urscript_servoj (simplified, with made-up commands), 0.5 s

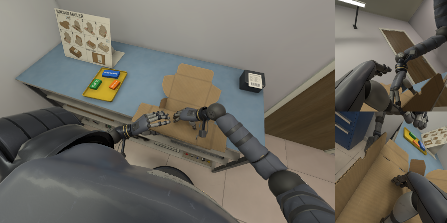R joints 36 16 -65 89 59 -60 -36, 413 74 817, 1 1 -100, -2 100 1, 96, tips 15 -12 123, 21 106 124, 3 107 125, -12 107 122, -28 104 102. L joints -39 22 4 111 140 -52 -120, 311 155 910, 56 -70 -45, -33 32 -89, 96, tips 17 15 122, 21 -102 125, 4 -106 125, -12 -107 122, -28 -104 102. Torso joints 770. Base. Head 26 60. Camera 108 28 1465, 45 22 -87, 44 -90 0
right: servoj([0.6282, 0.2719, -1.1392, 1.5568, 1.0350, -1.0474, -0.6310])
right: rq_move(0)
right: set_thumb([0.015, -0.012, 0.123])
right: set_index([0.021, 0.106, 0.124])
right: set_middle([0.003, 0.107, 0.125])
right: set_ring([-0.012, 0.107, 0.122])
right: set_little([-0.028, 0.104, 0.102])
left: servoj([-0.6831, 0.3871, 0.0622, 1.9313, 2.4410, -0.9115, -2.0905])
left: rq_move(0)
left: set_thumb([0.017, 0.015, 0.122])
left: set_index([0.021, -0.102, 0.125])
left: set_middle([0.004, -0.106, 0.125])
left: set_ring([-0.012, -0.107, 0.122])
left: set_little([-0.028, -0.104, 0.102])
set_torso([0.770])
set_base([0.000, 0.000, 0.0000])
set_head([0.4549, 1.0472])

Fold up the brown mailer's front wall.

right: servoj([0.6333, 0.2590, -1.1542, 1.5358, 1.0210, -1.0662, -0.6198])
right: set_middle([0.003, 0.108, 0.126])
right: set_ring([-0.013, 0.107, 0.122])
left: servoj([-0.4637, 0.7013, -0.1258, 1.9654, 2.2820, -0.6989, -1.7328])
left: rq_move(35)
left: set_thumb([0.013, 0.004, 0.125])
left: set_index([0.021, -0.106, 0.124])
left: set_middle([0.004, -0.105, 0.125])
left: set_ring([-0.013, -0.107, 0.122])
